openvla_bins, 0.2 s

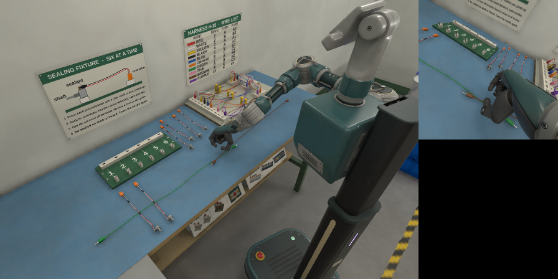R 43 41 1122, -16 89 43, -82 -36 44, 9, tips 17 30 106, 18 64 108, 7 44 74, -10 40 66, -22 39 60. Base. Camera 1608, -1 -76 -65

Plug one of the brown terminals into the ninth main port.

121 143 122 130 129 127 24 128 128 128 128 128 128 128 128 128 128 128 128 128 128 128 128 128 128
